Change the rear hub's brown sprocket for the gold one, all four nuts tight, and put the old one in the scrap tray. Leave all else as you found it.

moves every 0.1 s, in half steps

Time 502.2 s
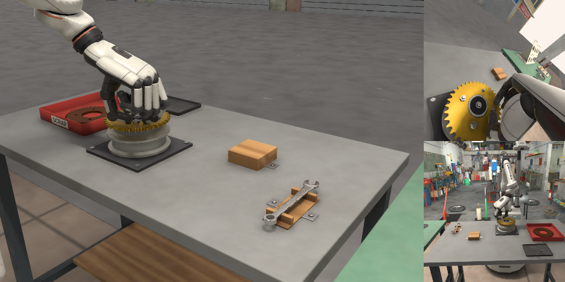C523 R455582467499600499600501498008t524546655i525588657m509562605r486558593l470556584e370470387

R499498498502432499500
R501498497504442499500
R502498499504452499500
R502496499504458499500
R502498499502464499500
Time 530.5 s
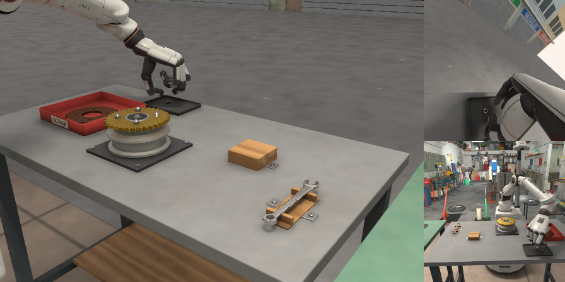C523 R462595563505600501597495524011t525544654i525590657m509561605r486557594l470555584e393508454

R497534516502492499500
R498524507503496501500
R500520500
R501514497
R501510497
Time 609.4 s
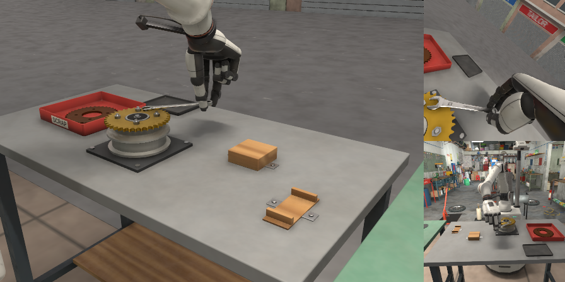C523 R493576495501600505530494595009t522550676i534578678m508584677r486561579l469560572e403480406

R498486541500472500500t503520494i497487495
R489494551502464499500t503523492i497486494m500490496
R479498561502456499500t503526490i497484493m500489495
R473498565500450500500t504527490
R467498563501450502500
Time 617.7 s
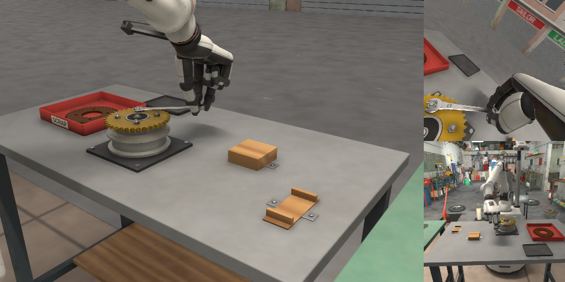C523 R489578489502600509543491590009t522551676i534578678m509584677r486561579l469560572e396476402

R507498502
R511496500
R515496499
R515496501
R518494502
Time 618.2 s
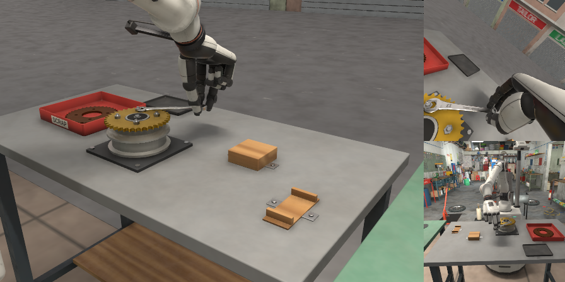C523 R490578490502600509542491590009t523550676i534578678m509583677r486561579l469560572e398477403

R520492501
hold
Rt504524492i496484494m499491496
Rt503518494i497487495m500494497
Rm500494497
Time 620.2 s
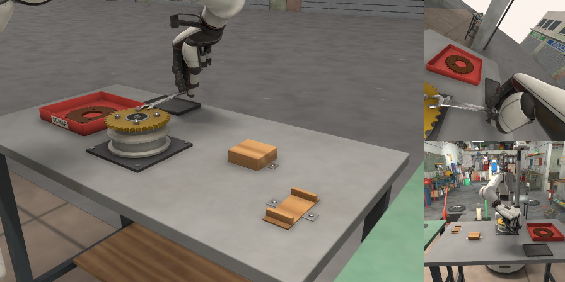C523 R480577521496600507452492587009t523551676i533578678m508583677r486561579l469560572e423502427

hold
Rt502520493i497486494m501492496
Rt502518494i497487495m501493497
hold
hold
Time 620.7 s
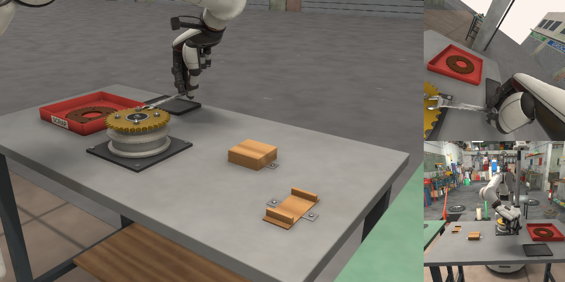C523 R480577521495600507452491587009t522550676i534578678m509583677r486561579l469560572e423502427

hold
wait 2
R498498505
R493498511500502500500
R490498508
R489498500
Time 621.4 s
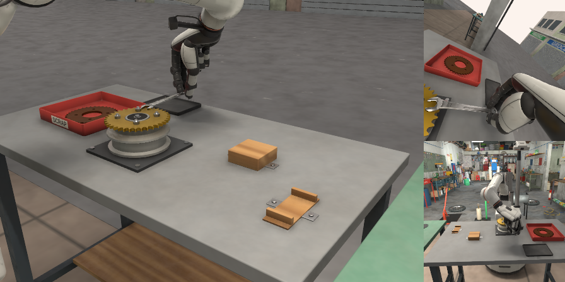C523 R479578523495600507453492588009t522550676i533578678m509584678r486561579l469560572e423502428

R492498496
hold
hold
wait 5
R500498500500504500500
R498498501500506500500
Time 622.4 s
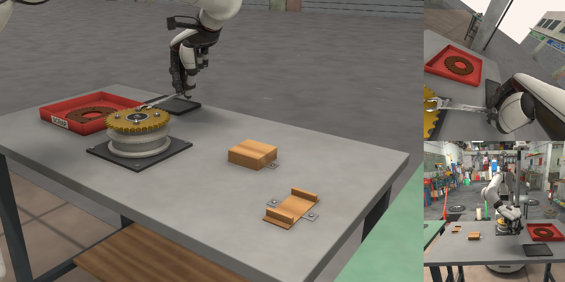C523 R478578523495600507454491588009t522550676i533578678m509584678r486561579l469560572e422501427

R497496497
R494496494
R493498492
R493500492
R495498493500502500500
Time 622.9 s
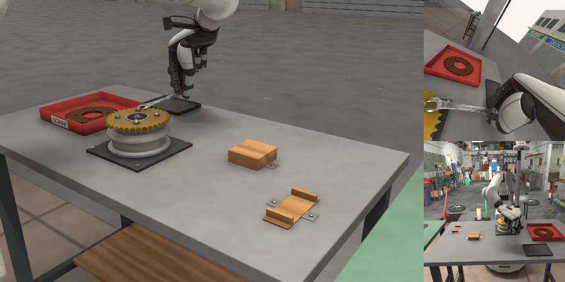C523 R477578522495600507455491589009t522550676i533578678m509584678r486561579l469560572e420499426

R495498498
R488496502500498500500
R483498506501492502500
R480498509500486500500
R478500510500484500500t504520494m499491496
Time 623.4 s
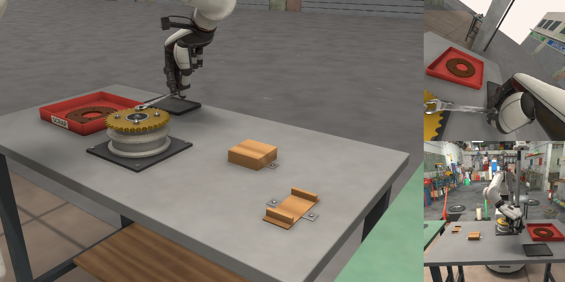C523 R474578523495600507451491587009t521550676i533578678m509584678r486561579l469560572e420499427

R476498511500482500500t504523492i497486494m499490495
R478498510500480500500t504526491i497485494m499489495
R479498508500482500500t505527490i497484493m500488494
R482498504501484502500
R491498499
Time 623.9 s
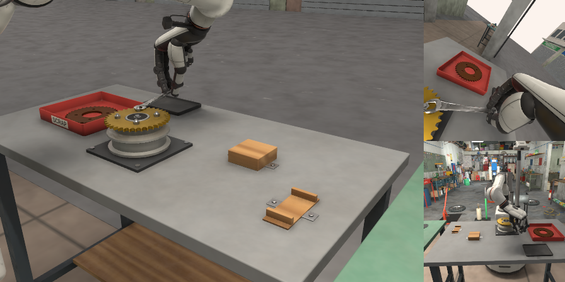C523 R468578526494600506437491577009t522550676i535577677m509583677r486561579l469560572e421503431

R499498496t504524491i496486494m499490496
Rt503518494i496489495m499493497
hold
hold
hold
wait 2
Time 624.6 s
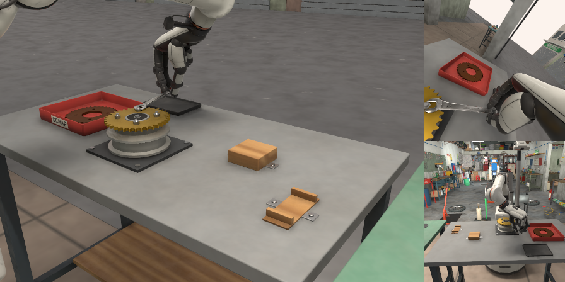C523 R468578525493600506436491576009t521550676i533578677m509584677r486561579l469560572e421504431

R499498492
R497498486
R497500486
R500502487500502500500
R510502486498510501500
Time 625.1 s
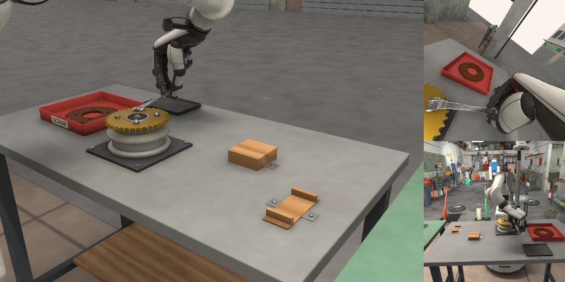C523 R468578523493600506437491577009t521550676i533578677m508584677r486561579l469560572e420502430

R520496484500520500500
R530494476500528500500t504521493i497487495m500491496
R536496470500534500500t505524492i497485494m500489495
R539500467499534498500t505524491i496482493m499485494
R538498465501534497500i496481492m499484493
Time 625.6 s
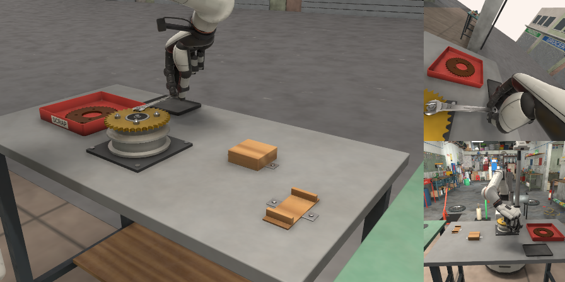C523 R475578518494600507458491590009t521553676i535580678m509586678r486561579l469560572e418495423

R531498468501528497500
R525498470499524496500i495480492
R521500471499520496500
R518498474499516498500
R512498481499510498500
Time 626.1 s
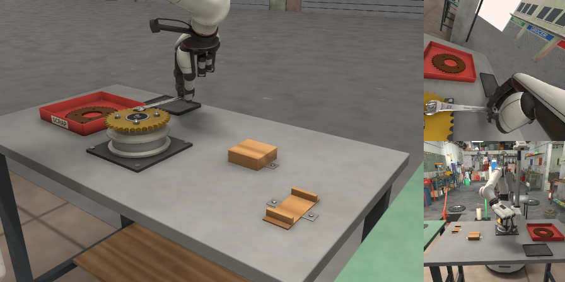C523 R480578513496600509478490597008t522554675i535580678m509586678r486561579l469560572e414490418

hold
R507498489
hold
Rt505521492i495479491
R510498486499504498500
R511498483499506498500
R509498484499506498500
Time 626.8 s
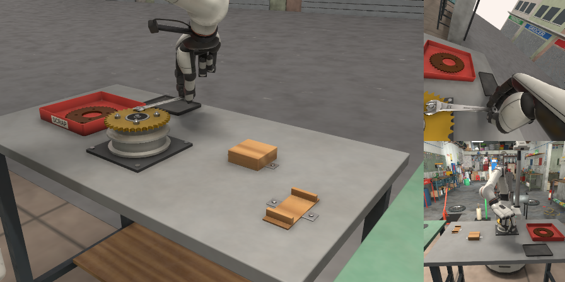C523 R481578512496600509482490598008t522554675i535580678m509586678r486561579l469560572e414489417

hold
R507500489
hold
hold
R508498487497504499500
R511500483497506499500
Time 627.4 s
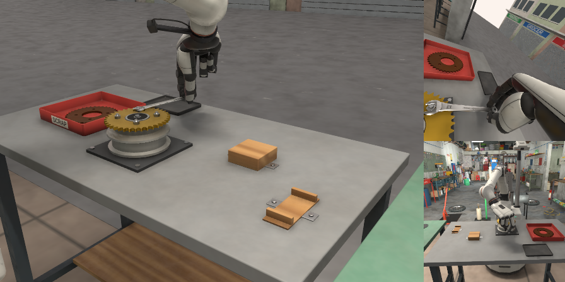C523 R482578511497600509484491598008t522554675i535580678m509586678r486561579l469560572e413488416

hold
R506498487500502500500
R505498490
hold
R505500490
R508500487499504498500
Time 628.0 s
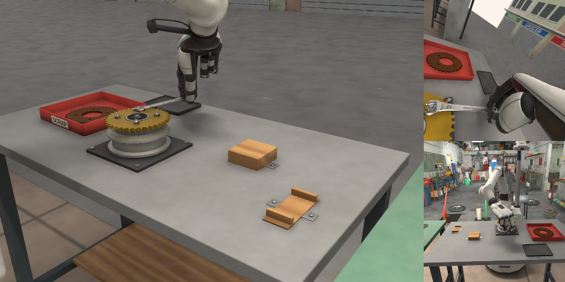C523 R482578511496600509486490598008t522554675i535580678m509586678r486561579l469560572e413488416

R509498484499508498500
R509498484t505521493i494478491
hold
hold
hold
R508498487497504499500
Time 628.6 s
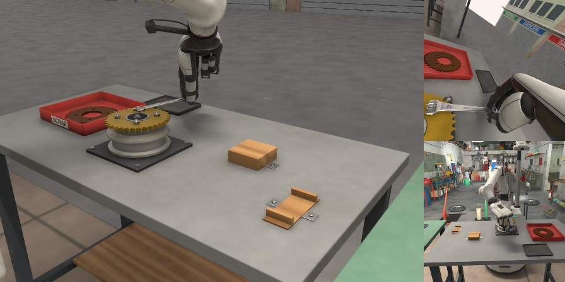C523 R483578510497600509489490599008t522553676i534580678m509586678r486561579l469560572e412487415

R509500484497508499500
R507500485
hold
hold
R508498487499504498500
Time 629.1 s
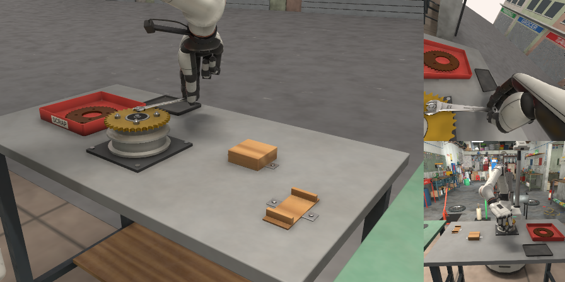C523 R483578508497600509492491599008t522553676i534580678m508586678r486561579l469560572e411486414

R508498482499508498500
hold
hold
R505500490
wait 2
R508500487500504500500
